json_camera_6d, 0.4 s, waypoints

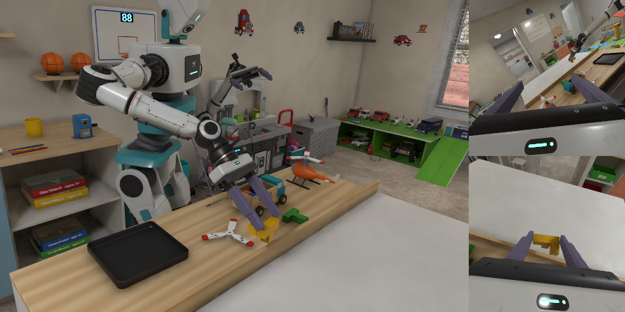R 80 152 834, 57 81 -16, -57 24 -78, 70. L 93 -322 1498, 31 44 -84, -92 35 -16, 128. Base. Camera 574, 6 -94 -34
{"right": {"position": [0.080, 0.152, 0.834], "rotation": [0.590, -0.540, -0.600, -0.572, 0.244, -0.783], "gripper": 0.070}, "left": {"position": [0.093, -0.322, 1.498], "rotation": [-0.228, -0.826, -0.516, -0.923, 0.352, -0.155], "gripper": 0.128}, "base": [0.000, 0.000, 0.000]}

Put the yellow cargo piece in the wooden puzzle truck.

{"right": {"position": [0.123, 0.109, 0.939], "rotation": [0.703, -0.633, -0.323, -0.128, 0.333, -0.934], "gripper": 0.060}, "left": {"position": [0.093, -0.322, 1.498], "rotation": [-0.228, -0.826, -0.516, -0.923, 0.352, -0.155], "gripper": 0.128}, "base": [0.000, 0.000, 0.000]}
